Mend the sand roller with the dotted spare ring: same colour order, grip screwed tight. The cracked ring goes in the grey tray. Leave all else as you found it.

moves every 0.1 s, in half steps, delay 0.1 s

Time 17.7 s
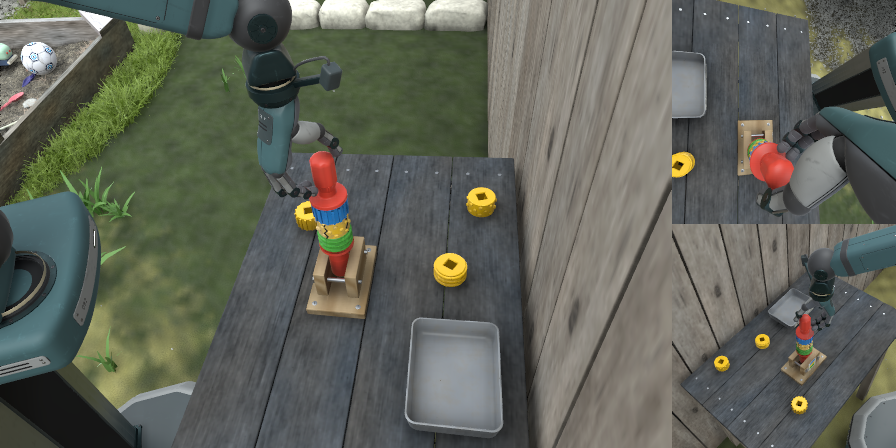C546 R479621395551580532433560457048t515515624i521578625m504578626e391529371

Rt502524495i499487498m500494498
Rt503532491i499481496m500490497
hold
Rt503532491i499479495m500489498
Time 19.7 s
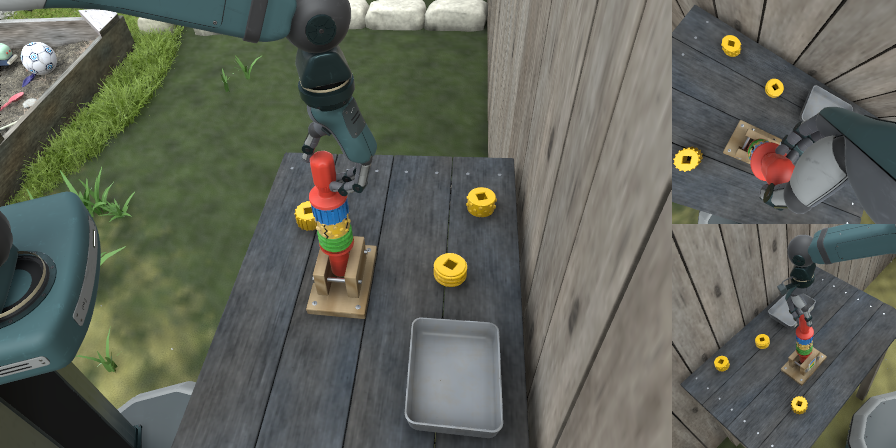C546 R481621396442580515578560481038t515520624i521573625m503574625e405535372

R499502516499378502500
R495502515499378502500
R493502514499380502500
R490502511499380504500
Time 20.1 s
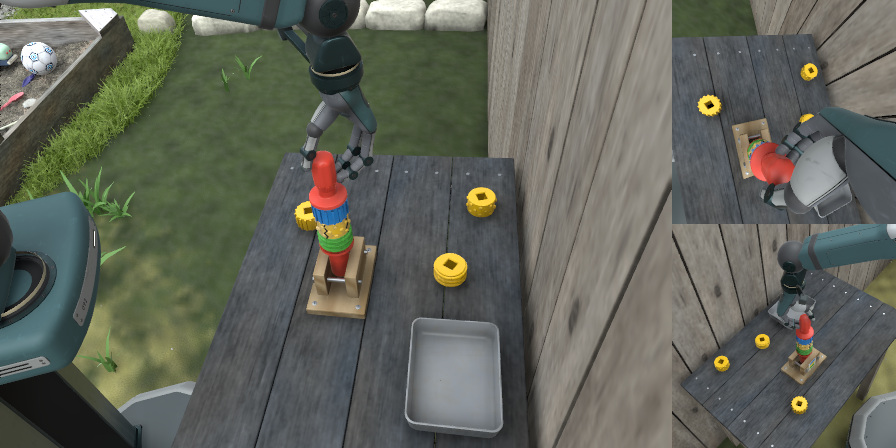C546 R480621397453581464564559548038t514520624i521573625m503574625e407536375

R488502509499380504500
R487502508499378504500
R486502504499380504500
R485502501499380504500
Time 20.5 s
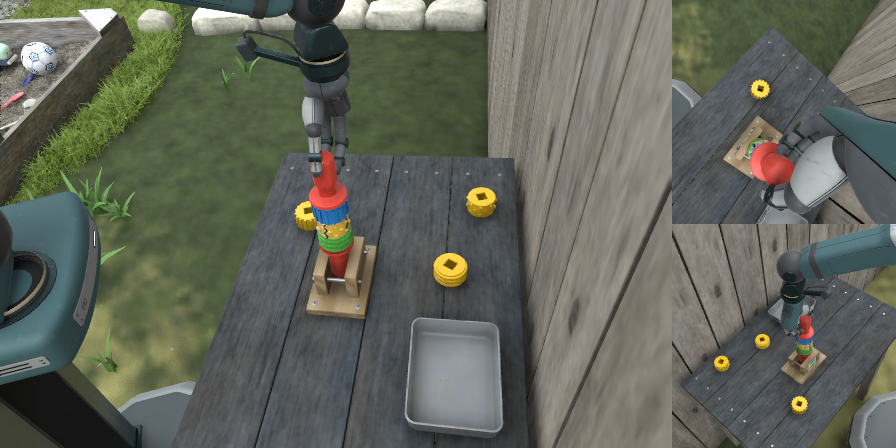C546 R480621397498580440504560580038t514520624i521573625m504574625e404535377

R486502497499378502500
R485502495499378502500
R488502492499380502500
R491500490499380502500
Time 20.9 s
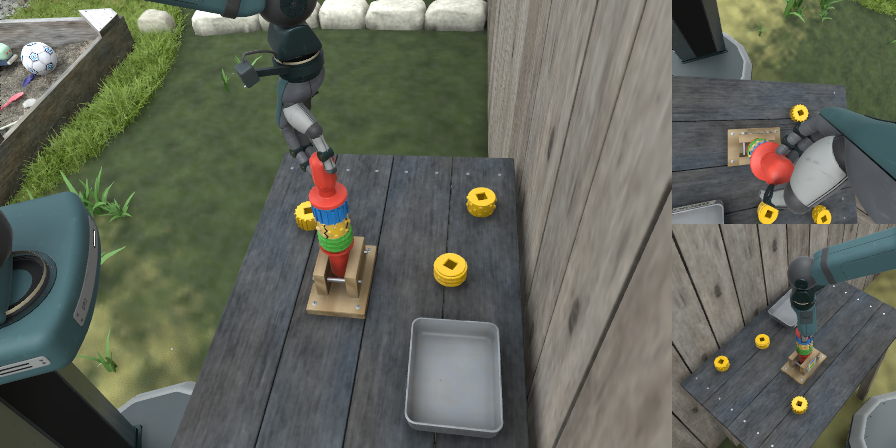C546 R479621397541580455447560560038t515520624i521573625m504574625e399532376

R494500487499382502500
R496502488500394500500
R497502490500412500500t501525494i500485497m501492498
R498500493501448498500t500509498i500495499m500497499
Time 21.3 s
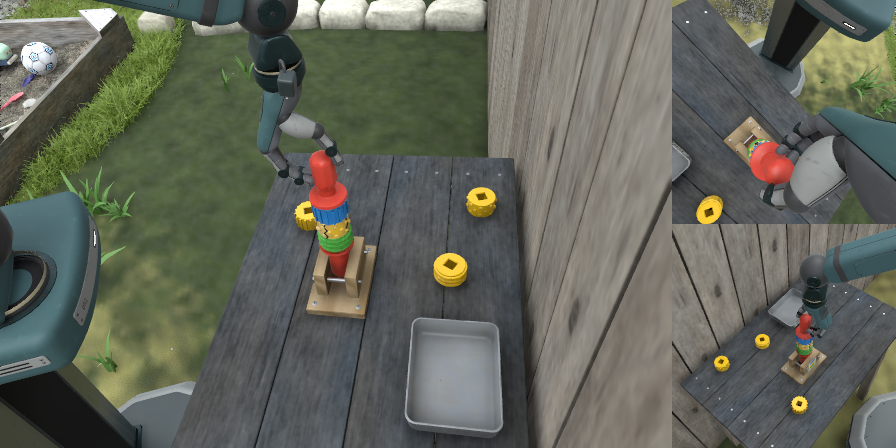C546 R479621396560580498420560502038t515520624i521573625m504573625e394530373

R499502497501480498500t500499500i500501500m500501500
Rt500497500i499503500m500504500
R498500499t500497500i500504500m500505500
Rm500503500
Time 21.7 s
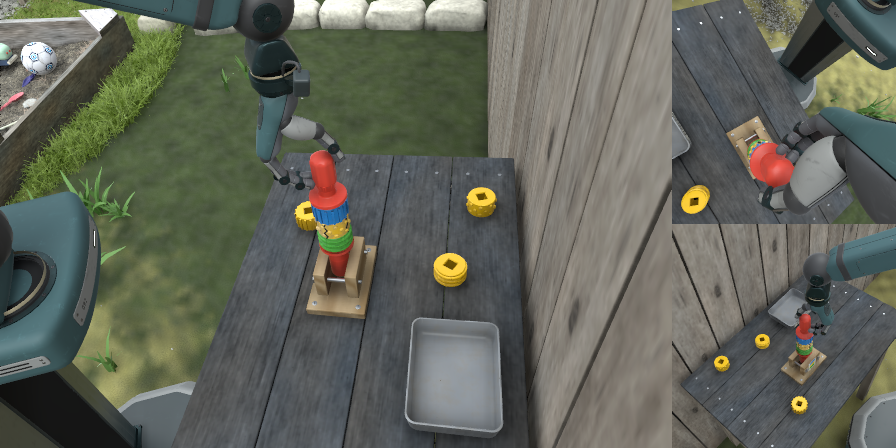C546 R479621396559580508421560489044t515516624i521575625m504575625e392529372

R500500500500506500500t500497500i500503500m500502500
R501500504500536500500
R499500508500570500500t500499500
R500500511500596500500i500501500m500501500
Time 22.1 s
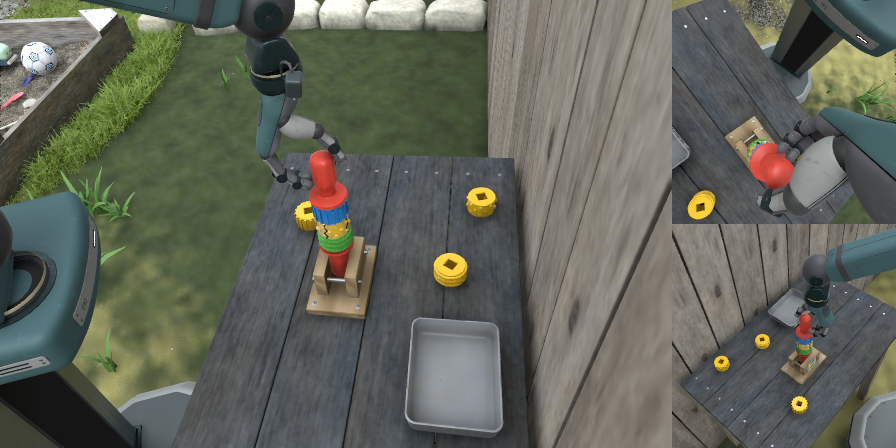C546 R479621396559580492421560510050t515513624i521578625m504578625e393530373

R504500512500612500500t500501500
R507500511500616500500
R509500510500618500500
R510500508500620500500
